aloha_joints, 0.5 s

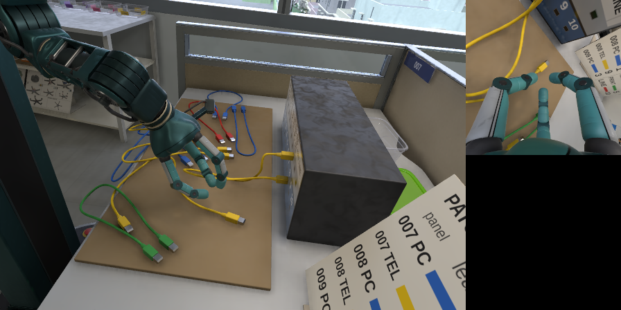R joints 33 -7 100 37 -86 33, 429 -118 81, 61 -20 -76, 9 -94 33, 24, tips 0 -20 152, 18 10 152, -18 10 152. Torso joints 762. Base. Camera 474 -535 442, -2 82 -57, 100 7 7
[0.570, -0.127, 1.745, 0.642, -1.505, 0.572, 0.16, 0.000, -0.020, 0.152, 0.018, 0.010, 0.152, -0.018, 0.010, 0.152, 0.762, 0.000, 0.000, 0.000]

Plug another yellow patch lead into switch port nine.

[0.547, -0.027, 1.535, 0.649, -1.404, 0.532, 0.17, 0.000, -0.020, 0.152, 0.018, 0.010, 0.152, -0.018, 0.010, 0.152, 0.762, 0.000, 0.000, 0.000]
